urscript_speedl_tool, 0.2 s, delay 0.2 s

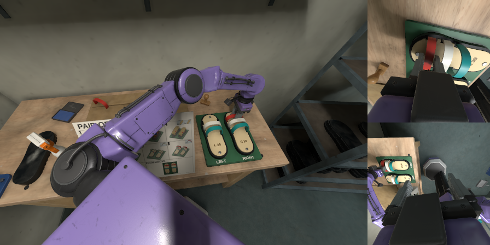R 422 200 89, 0 100 0, 30 0 -95, 94. L 278 577 446, 0 100 0, 14 0 -99, 27. Base. Head 34 55. Camera 650, 0 82 57, 100 0 0

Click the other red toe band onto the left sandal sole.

speedl(in_tool([0.000, 0.000, 0.000, 0.00, 0.00, 0.00]), a=5) # right
rq_move(0) # right
speedl(in_tool([-0.083, -0.027, -0.143, 0.00, 0.00, -0.27]), a=5) # left
rq_move(182) # left
set_base([0.000, 0.000, 0.00])
set_head([0.00, 0.00])
